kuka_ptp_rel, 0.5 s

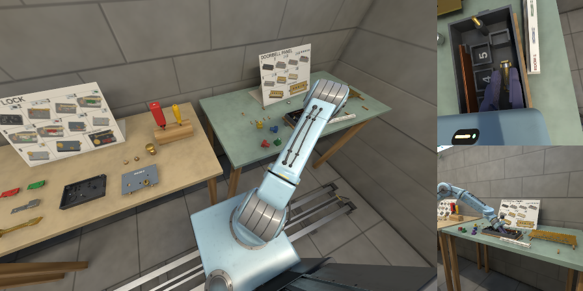R joints 57 56 1 72 -70 31 -104, 407 -669 35, -1 -70 -72, -100 1 1, 16. Torso joints 474. Base. Camera 9 157 614, 57 -23 -79, -38 -93 0

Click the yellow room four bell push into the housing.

PTP_REL {A1 0.68, A2 -1.37, A3 1.03, A4 -0.06, A5 0.98, A6 1.25, A7 -2.59}
